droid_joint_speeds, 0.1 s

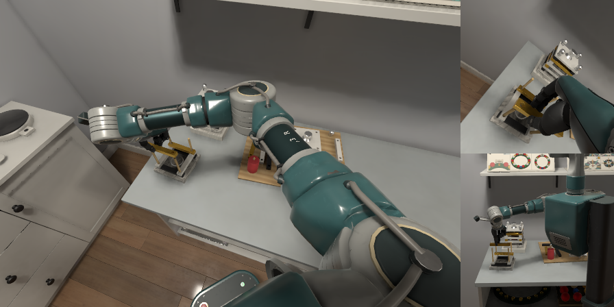R joints 78 13 -90 86 46 -103 116, 591 14 171, 0 2 -100, 70 -71 -1, 13, tips 15 31 125, 21 60 127, 5 59 125, -10 40 66, -21 39 60. Torso joints 760. Base. Head -26 54. Camera 121 -34 672, 53 -26 -81, -44 -90 0

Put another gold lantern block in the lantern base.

[-0.09, 0.01, -0.02, -0.02, -0.08, 0.08, 0.06, 1.00, 0.000, 0.000, 0.000, 0.000, 0.000, 0.000, 0.000, 0.000, 0.000, 0.000, 0.000, 0.000, 0.000, 0.000, 0.000, 0.000, 0.000, 0.000, 0.00, 0.00, 0.00]
